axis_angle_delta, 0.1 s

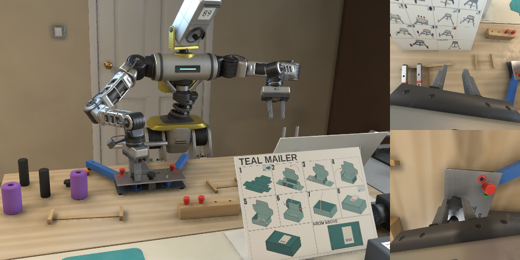R 495 -306 61, 0 0 -100, -96 -29 0, 30. L 457 275 253, 57 -15 -81, -26 -97 -1, 36. Base. Camera 1925 -550 670, -91 30 -28, 30 95 4

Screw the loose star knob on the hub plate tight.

right position: 0.1 0.1 0.1; rotation: 0.00 0.00 -1.00 29.2; gripper: 2.5
left position: 0.0 0.0 0.0
base: 0.0 0.0 0.0
